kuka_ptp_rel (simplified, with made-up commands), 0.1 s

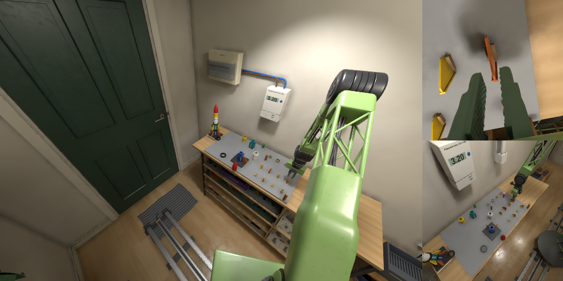R joints 19 53 114 -1 13 14, 748 -240 78, 0 0 -100, -54 -84 0, 18. Torso joints 819. Base. Camera 24 211 931, 76 14 -63, 18 -98 0

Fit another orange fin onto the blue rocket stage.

PTP_REL {A1 0.08, A2 1.04, A3 -0.50, A4 0.00, A5 -0.52, A6 -0.08}
